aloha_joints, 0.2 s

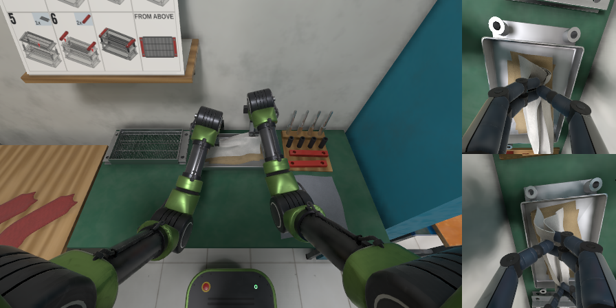R joints -13 31 85 -10 -73 -167, 702 -95 911, 6 0 -100, -100 1 -6, 0, tips 0 13 137, 12 22 145, -12 17 144. L joints -17 24 91 -12 -72 -164, 658 68 879, 7 0 -100, 100 0 7, 0, tips 0 5 142, 12 -7 144, -12 -6 145. Torso joints 578. Base. Head 0 55. Camera 107 0 1573, 57 0 -82, 0 -100 0
[-0.303, 0.413, 1.585, -0.217, -1.257, -2.856, 0.00, 0.000, 0.005, 0.142, 0.012, -0.007, 0.144, -0.012, -0.006, 0.145, -0.233, 0.540, 1.478, -0.172, -1.280, -2.919, 0.00, 0.000, 0.013, 0.137, 0.012, 0.022, 0.145, -0.012, 0.017, 0.144, 0.578, 0.000, 0.000, 0.000, -0.001, 0.959]

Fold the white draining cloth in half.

[-0.311, 0.396, 1.658, -0.234, -1.264, -2.857, 0.00, 0.000, -0.009, 0.134, 0.012, 0.004, 0.140, -0.012, 0.008, 0.138, -0.239, 0.521, 1.560, -0.179, -1.319, -2.923, 0.00, 0.000, 0.020, 0.133, 0.012, 0.009, 0.141, -0.012, 0.011, 0.141, 0.578, 0.000, 0.000, 0.000, -0.001, 0.958]
